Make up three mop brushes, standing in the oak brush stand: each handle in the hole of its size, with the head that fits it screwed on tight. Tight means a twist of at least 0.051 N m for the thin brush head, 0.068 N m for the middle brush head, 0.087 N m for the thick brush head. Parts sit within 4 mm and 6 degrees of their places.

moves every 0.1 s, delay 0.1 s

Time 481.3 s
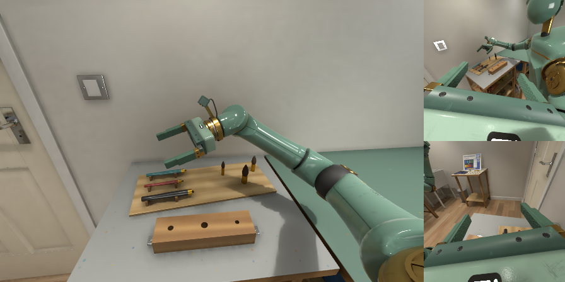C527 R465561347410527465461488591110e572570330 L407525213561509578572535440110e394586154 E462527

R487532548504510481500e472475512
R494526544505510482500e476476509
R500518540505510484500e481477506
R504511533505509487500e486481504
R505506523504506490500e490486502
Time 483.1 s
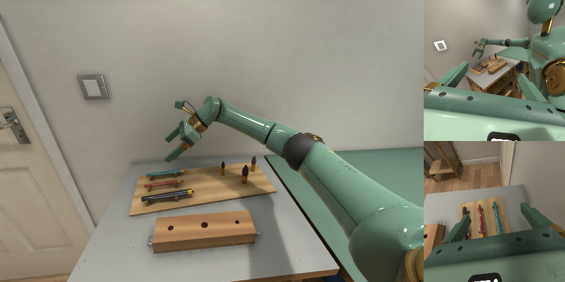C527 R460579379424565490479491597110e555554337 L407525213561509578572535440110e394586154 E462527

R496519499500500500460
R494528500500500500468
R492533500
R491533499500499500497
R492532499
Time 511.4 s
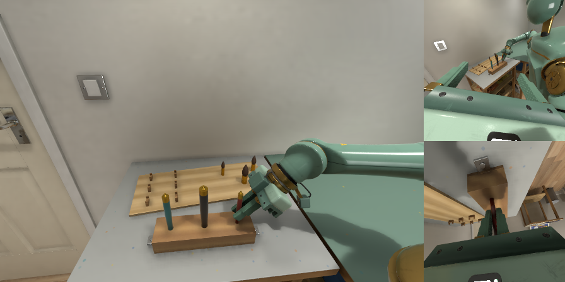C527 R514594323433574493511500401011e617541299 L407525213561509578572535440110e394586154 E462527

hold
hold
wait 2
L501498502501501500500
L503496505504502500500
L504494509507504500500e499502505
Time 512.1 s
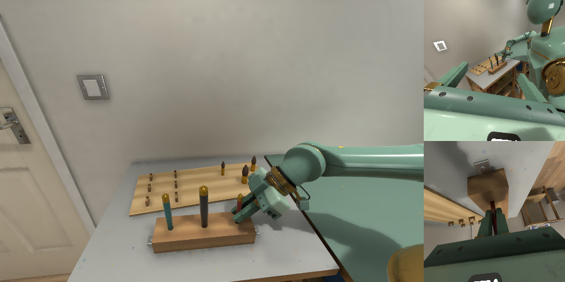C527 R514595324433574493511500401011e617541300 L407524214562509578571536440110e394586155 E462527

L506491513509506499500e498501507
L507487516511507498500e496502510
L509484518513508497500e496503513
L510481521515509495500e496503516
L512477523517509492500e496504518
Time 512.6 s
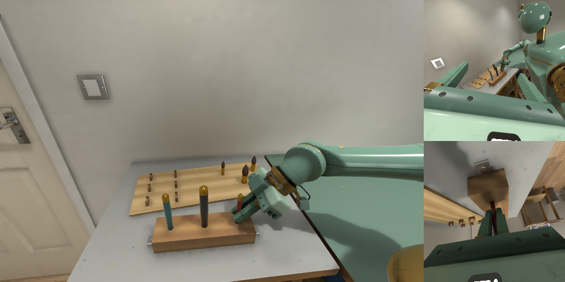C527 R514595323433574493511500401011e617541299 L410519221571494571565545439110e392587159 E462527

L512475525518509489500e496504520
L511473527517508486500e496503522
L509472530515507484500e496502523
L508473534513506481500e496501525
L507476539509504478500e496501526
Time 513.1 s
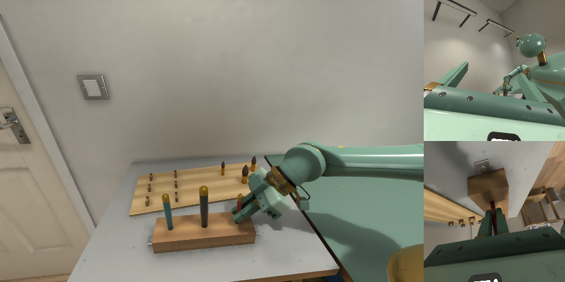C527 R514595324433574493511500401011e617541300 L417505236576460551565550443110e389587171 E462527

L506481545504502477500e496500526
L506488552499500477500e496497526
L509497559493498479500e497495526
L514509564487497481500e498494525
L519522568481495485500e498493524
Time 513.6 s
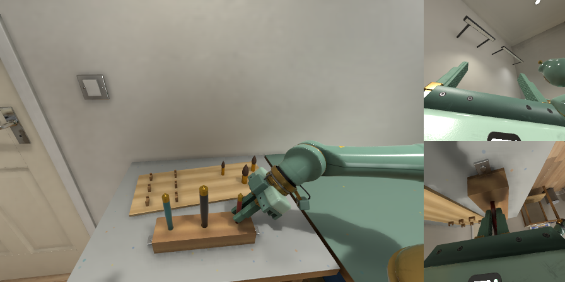C527 R514595323433574493511500401011e617541299 L421496262555431546578524442110e387586186 E462527

L525535569476494490500e497491523
L530547564474493495500e497489522
L534559558472493500500e497488520
L537569550470494505500e497486518
L536573538470494509500e497485517
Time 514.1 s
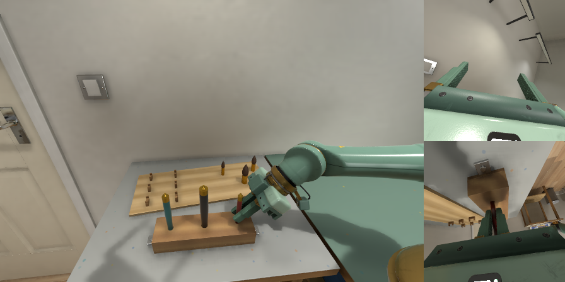C527 R514595323433574493511500401011e617541299 L436516297539449577585488449110e386582199 E462527

L534576527470495513500e498485515
L529576517472497516500e498485514
L524571508475498517500
L518564501478499516500
L513555496482500515500
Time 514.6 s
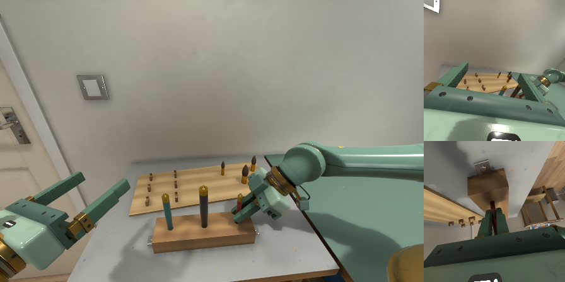C527 R514595323433574493511500401011e617541299 L453556311537502593592487464110e386576208 E462527

L509545493485500513500
L506534493488500510500e501495507
L504523494491500507500
L502512497495500504500
L501504499
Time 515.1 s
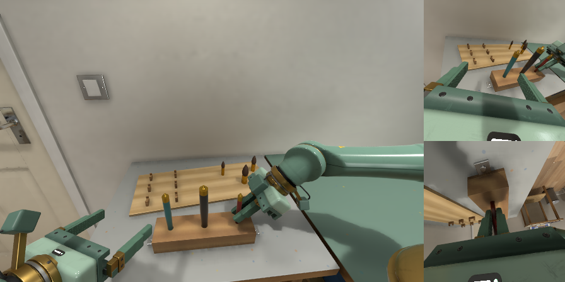C527 R514595323433574493511500401011e617541299 L457579308532532589594499466110e386572211 E462527

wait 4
L500499499
hold
L500499499
hold
hold
R501500499500500500518
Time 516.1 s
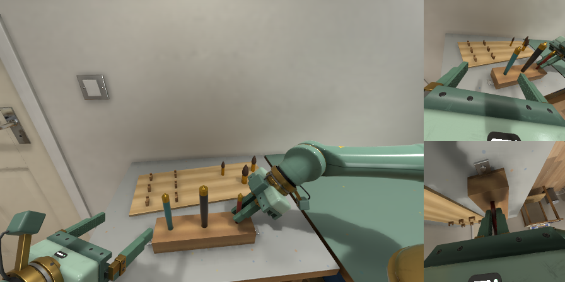C527 R514595323433574493511500401011e617541299 L457580308532534588594500466110e386572211 E462527

hold
hold
R500499500
L501500500500500500495
R502496500 L504501500
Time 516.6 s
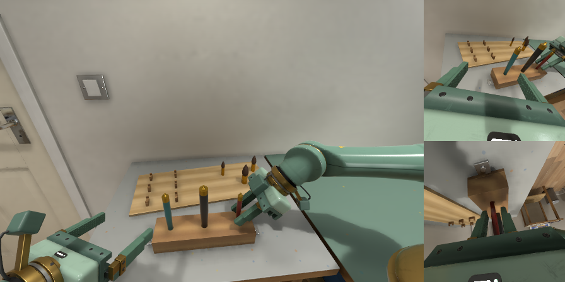C527 R514595323433574493511500401029e617541299 L457580308532534588594500466110e386572211 E462527

R506493501 L510503500500501500480
R510487505503497499500 L520508501
R511482511507492497500 L528512503500500501479
R507480522513484493500 L534515504
R501481531518476490500 L538516504500500501479
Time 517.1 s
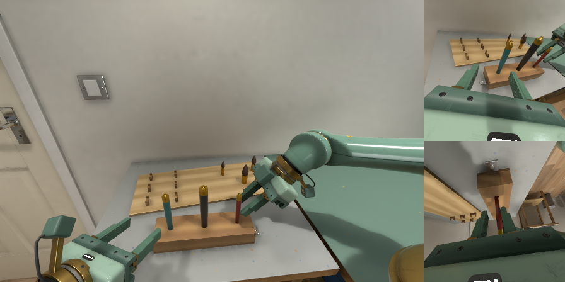C527 R518589327436577493519507402029e618540297 L467584309532534588594500466067e390576217 E462527

R495483539522470488500 L539516504
R492484543523466487500 L539516504500500500484
R492487544522464486500 L539515504
R492491544520464486500e456512539 L539512504500500500496
R491498545518462486500e453504535 L540508505
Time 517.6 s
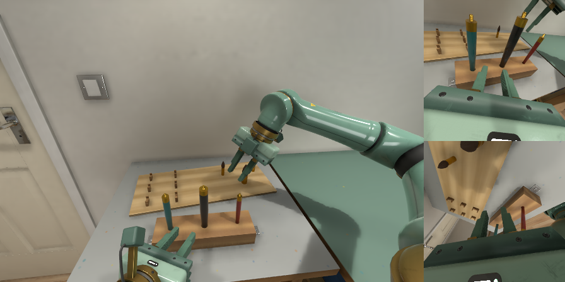C527 R516580349459591493575529440029e602548317 L489592311532534588594500466026e406588229 E462527

R491503546516461485500e452497530 L540504506
R491508546514460485500 L538502507
R491509545512461485505 L535500506500500500504
R492510543509462486500 L528500504
R493511539507466487500 L519499502500501500504
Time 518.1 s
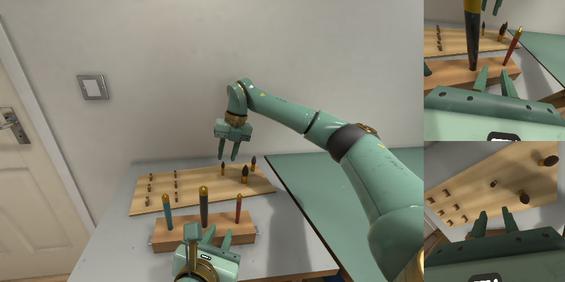C527 R511583374487599496598513513034e577546332 L509594315532534588594500466030e424594239 E462527

R495512528506476490500 L511499500
R497512517504486494500 L505499500500500500500
R499510508503493497500
R500506503
R500502500
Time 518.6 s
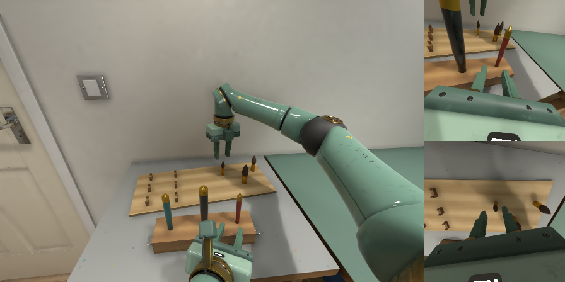C527 R509590385500600500589500545034e562543336 L513594315532534588594500466032e429594242 E462527

hold
hold
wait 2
R501503498 L502500502
R503508497 L505500505500500500497e507502502
R503518497 L509499510
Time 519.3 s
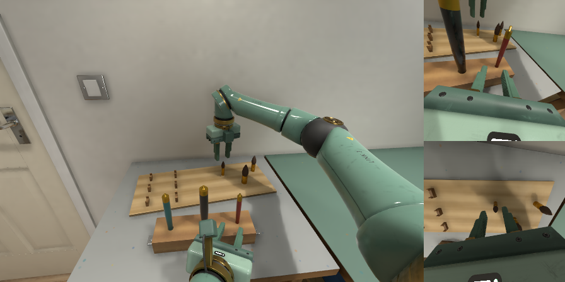C527 R510591384500600500589500545034e563544336 L514594316532534588594500465032e430594242 E462527

R503527497500500500494 L511499514500500500494
R502530498 L509499517
R501526499500500500491 L507499516
R500517499 L505499512
R500508499 L503499507
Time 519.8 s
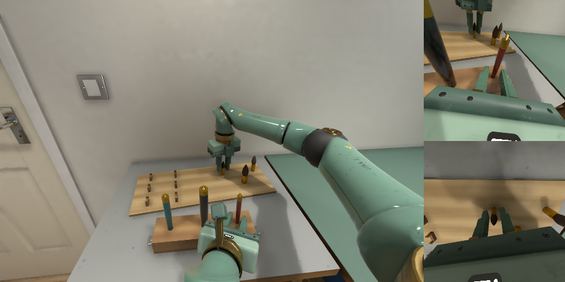C527 R511605383501600500589500545025e565550335 L518593324532535588594500465024e435591246 E462527

L501499503
L501500500500500500497
hold
L500499499
R500500500500500500476 L500499499500500500479
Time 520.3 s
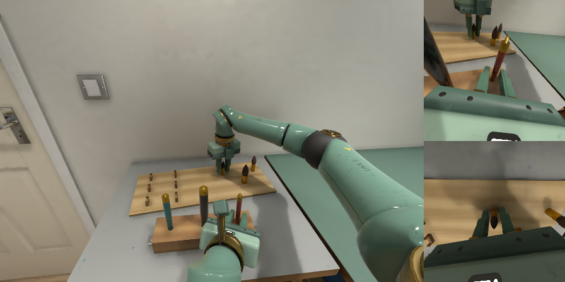C527 R511606383500600500589500545025e565552335 L519594326532535588594501466021e437590247 E462527

hold
hold
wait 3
R500498499
R500497499
R500493498500497500500
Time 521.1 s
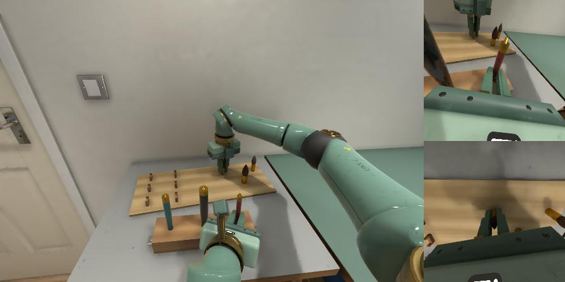C527 R510606383500600500589500545011e565552336 L519593326532535588594501466009e436590247 E462527

R500488497500492500500
R500479495500481500500
R501472492500470500500
R501468489501462500500
R502466486500457499500
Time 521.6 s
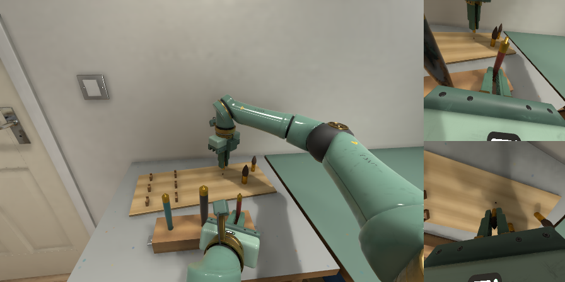C527 R511596381500600500569500573011e567547335 L519593326532535588594501465009e436590247 E462527

R502468480500454499500
R502471475500454499500
R503473471500453499500
R503475468500452499500
R503476467500452499500
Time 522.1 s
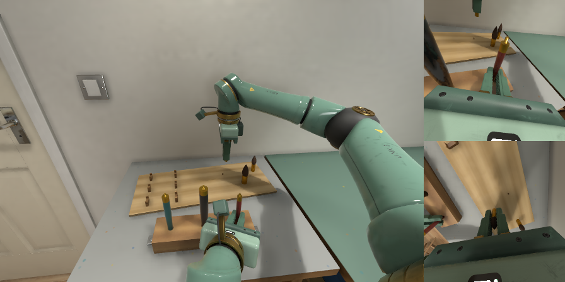C527 R512579368500600501488499599011e573537333 L519593326532535588594501465009e436590247 E462527

R503477467500453499500
R504480466499453499500
R504483465499453499500
R503489463500453499500
R503494461500454499500
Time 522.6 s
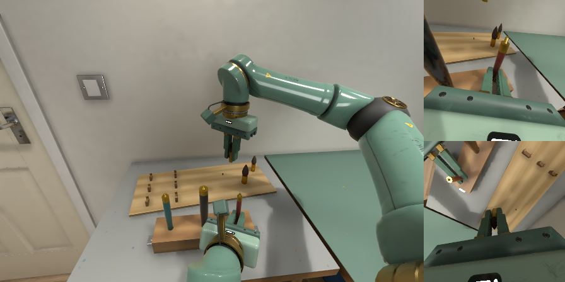C527 R514569350500600501415499552011e580531329 L519593326532535588594501465009e436590247 E462527

R504497461500454499500
R504498461500455499500
R503499463500457499500
R503500467499461499500
R502504475499471499500
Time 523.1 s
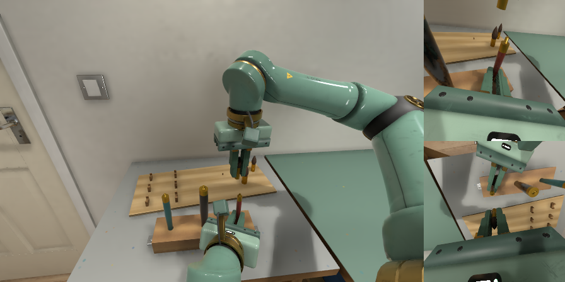C527 R516568330500600501404500471011e586530326 L519593326532535588594501465009e436590247 E462527

R501507485500483500500
R500507493500492500500
R500504497
R500502499
hold
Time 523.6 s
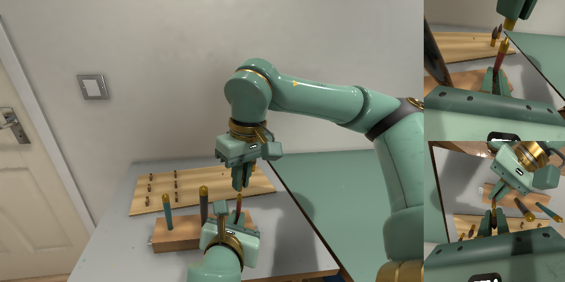C527 R516570324500600500413500450012e587531326 L519593326532535588594501466009e436590247 E462527

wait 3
R501500499
R501502499
R501504498
R501505498
R501505499
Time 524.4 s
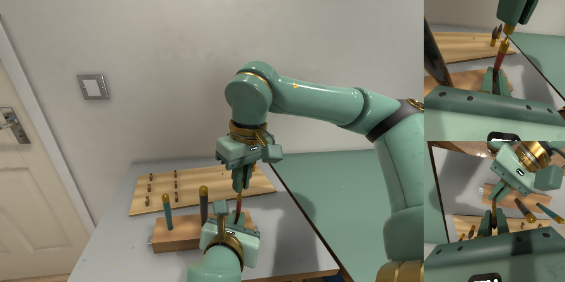C527 R516572324500600500413500450012e587531326 L519593326532535588594501466009e436590247 E462527

R500505499
R500504499
R500502500
hold
hold
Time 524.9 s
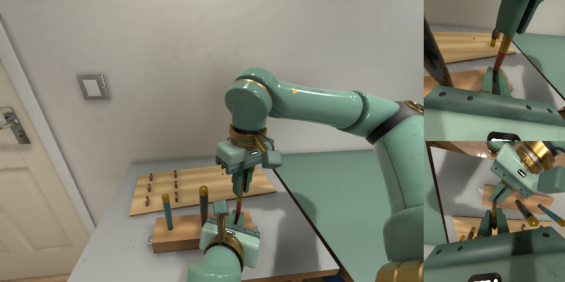C527 R517574324501600500413501450011e587532326 L519594326532535588594501466009e436590247 E462527

hold
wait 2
R500502500500525501500
R500502500499550501500
R500502500499559502500
R500502500499560502500
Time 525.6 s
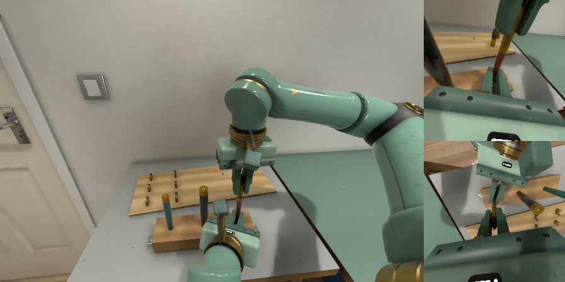C527 R517574324501600500400501495012e587533326 L519594326532535588594501466009e436590247 E462527

R500502500499559501500e501503501
R500501500499560501500
R500501500499560501500
R500501500499560502500
R500501500499560502500
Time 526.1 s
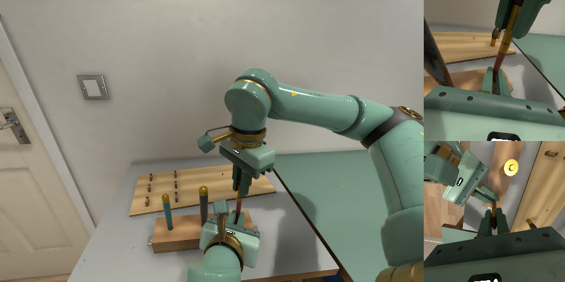C527 R516574324501600500452500588012e587535327 L519594326532535588594501466009e436590247 E462527

R500501499500560501500
R500501500500561501500
R500501500499560501500e501501500
R500501500499560501500
R500501499499560501500
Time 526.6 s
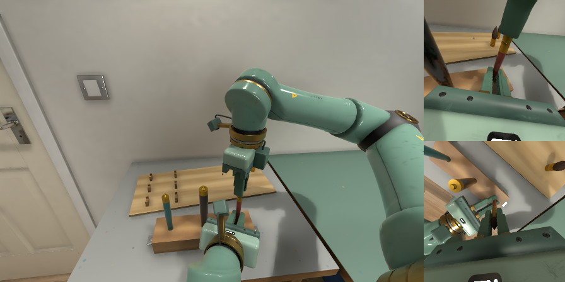C527 R516574324500600500559500581012e586537328 L519594326532535588594501465009e436590247 E462527

R500501499499560501500
R500501500499560501500
R500501500499560501500
R500501499499559501500
R500501499499560502500
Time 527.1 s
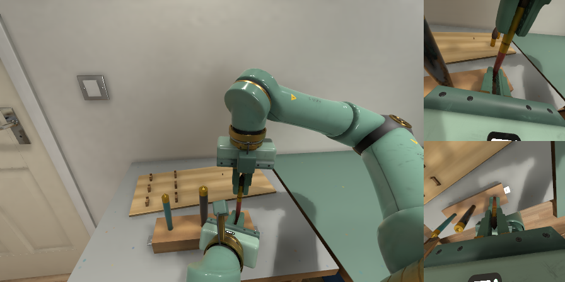C527 R516574324501600500598500482012e585540328 L519594326532535588594501465009e436590247 E462527

R500501499499560502500
R500501500499560501500
R500501500499560501500
R500501500499560501500
R500501500499556501514e499504501
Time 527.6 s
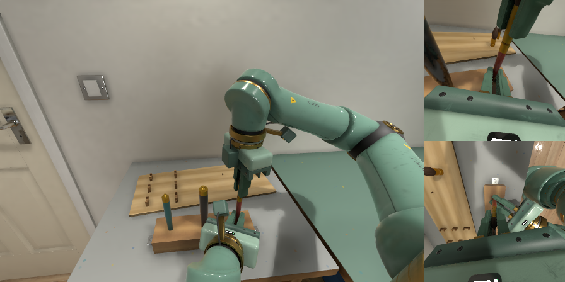C527 R517574324500600500527500404012e584543329 L519594326532535588594501465009e436590247 E462527

R499501500500535501513
R500500500500512501500
hold
R500499499500496500500
R500499499500475500500
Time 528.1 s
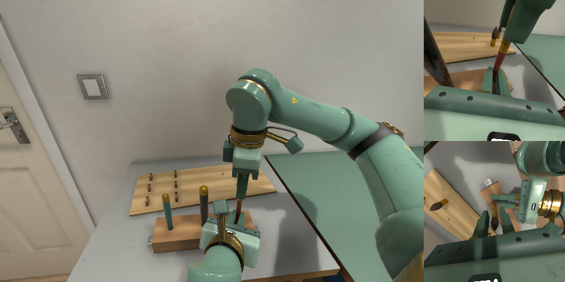C527 R517574324500600500485500401025e584544329 L519593326532535588594501466009e436590247 E462527

R500500499501453499500
R500500500501443499500
R500499500501441499500
R500499500501440500500
R500500499501440499500
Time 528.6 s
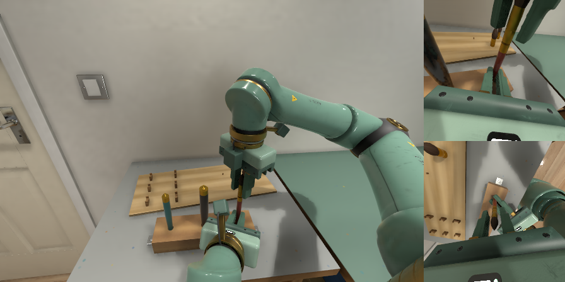C527 R517574324500600500570500428025e585542329 L519593325532535588594500465009e437590247 E462527

R500500499501441499500
R500499500501441499500
R500499500501440499500
R500500499501441499500
R500500499501441500500
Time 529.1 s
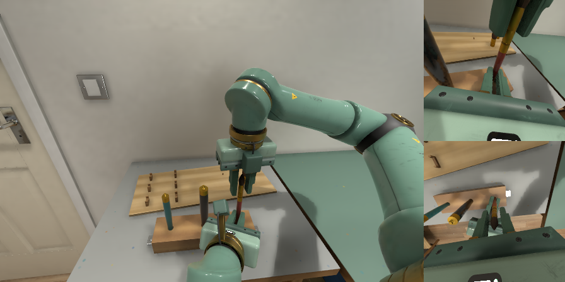C527 R516574324500600500595500532025e586539328 L519593326532535588594501466009e437590247 E462527

R500499500501441500500
R501499500501440499500
R500499500501440499500e503492498
R500500499501441499500
R500499499501441499500
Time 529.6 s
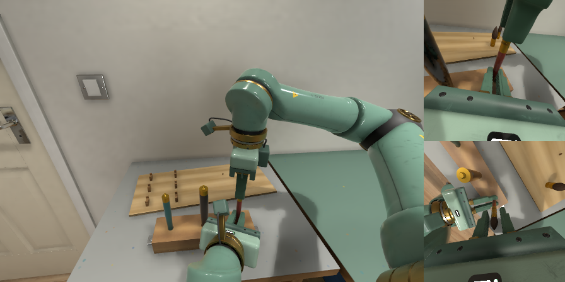C527 R516574324500600500512500599025e587536327 L519593326532535588594500465009e436590247 E462527

R500500499500441499500
R500499500500441499500
R500499500501441499500
R500499500501440500500
R500500499501440499500
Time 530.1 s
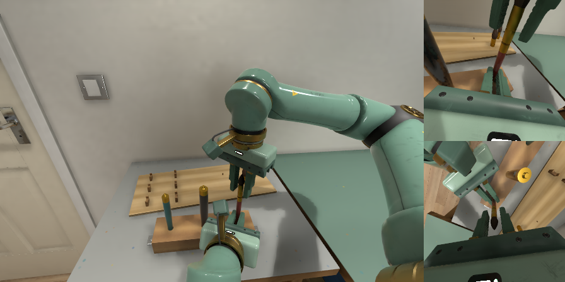C527 R516574324500600500416500554025e587534327 L519593326532535588594501466009e436590247 E462527

R500500499501441499500
R500499499501441499500
R501499500501445499500
R501500500500466500500
R500500500500488500500
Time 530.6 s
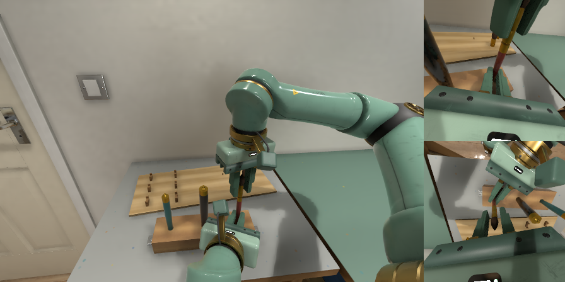C527 R517574324500600500411500454025e588533326 L519593326532535588594501466009e436590247 E462527

hold
hold
R500499499500500500484
hold
hold
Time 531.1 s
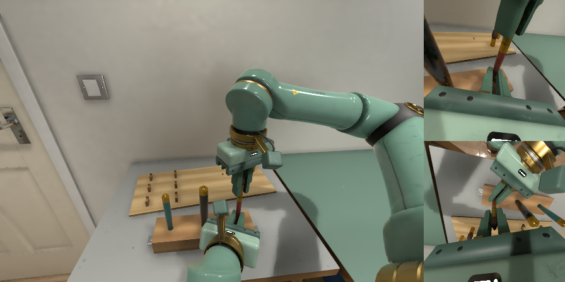C527 R516574324500600500414500450012e588533326 L519593326532535588594501466009e436590247 E462527

hold
R500500500500505500500e501498499
R500500500500525500500e499498500
R500500499499547501500
R500500499499557501500
R500500499499559501500
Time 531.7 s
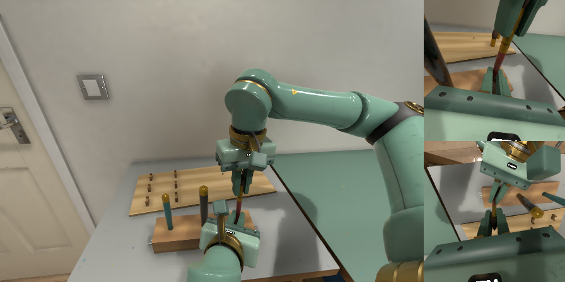C527 R516574324500600500401500485012e587533326 L519593326532535588594500466009e436590247 E462527

R500500500499559502500
R500500500499559502500
R500500500499560502500
R500500499499560501500e502501500
R500500499500559501500
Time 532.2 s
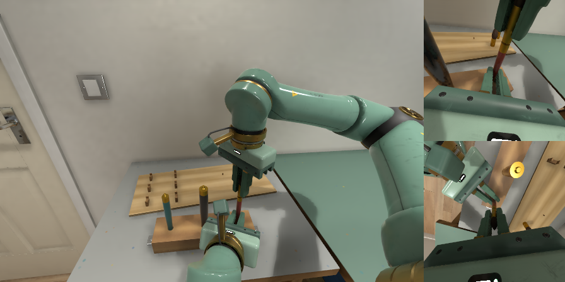C527 R516574324500600500443500582012e587536327 L519593326532535588594501466009e436590247 E462527

R500500500500559501500
R500500500499559501500
R500500500499559501500
R500500499499559501500
R500500499499559501500
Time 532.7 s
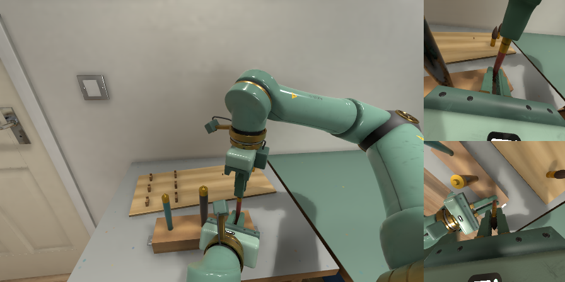C527 R516575324500600500550500587012e587537327 L519594326532535588594501465009e436590247 E462527

R500500499499559501500
R500500499499560501500
R500500499499560501500
R500500500498559501500
R500500500498559501500e500504501
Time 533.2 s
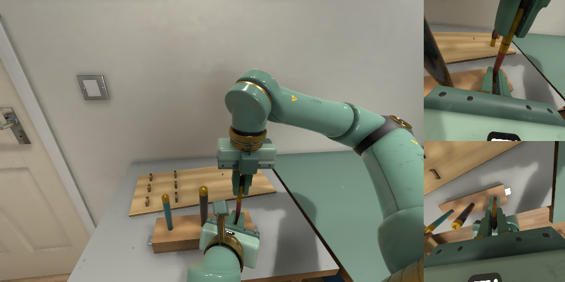C527 R516575324500600501600500493012e585540328 L519594326532535588594501465009e436590247 E462527

R500500499499559501500
R500500499500559501500
R500500500499560501500
R500500500499560502500
R500500500500555501514
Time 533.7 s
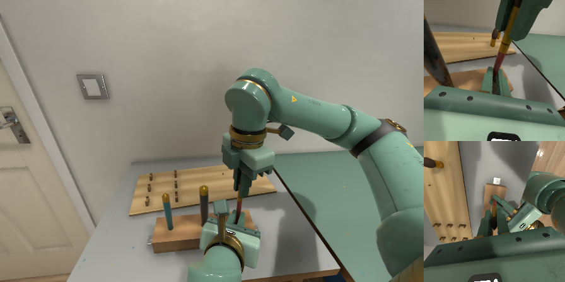C527 R517574324501600500537500407012e585542329 L519593325532535588594501465009e437590247 E462527

R500500500500534501512
R500500500500512501500
hold
R500500499500495500500
R500500499500475499500
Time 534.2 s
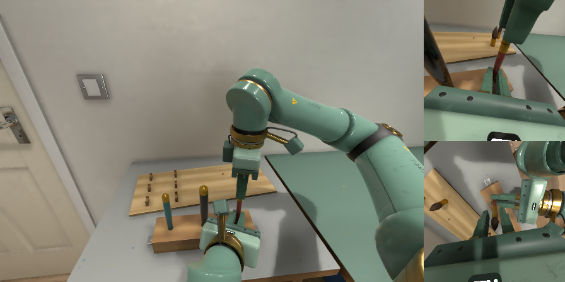C527 R517574324499600500484500401024e584545329 L519593325532535588594501466009e437590247 E462527

R500499499501453499500
R500499500501442499500
R501500500501441499500
R500499499501441499500e504492498
R500499499501441500500
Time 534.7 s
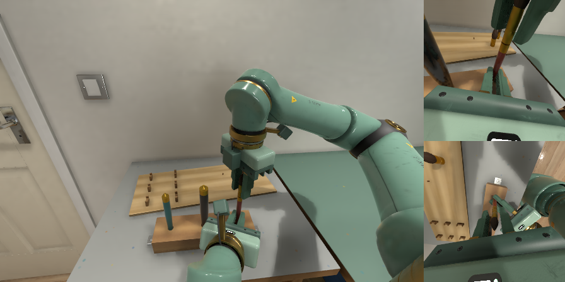C527 R517574324500600500561500421024e585542329 L519593325532535588594501466009e437590247 E462527

R500499500501441500500
R500500500501440499500
R500499499501440499500
R500499499501441499500
R501500500501441499500
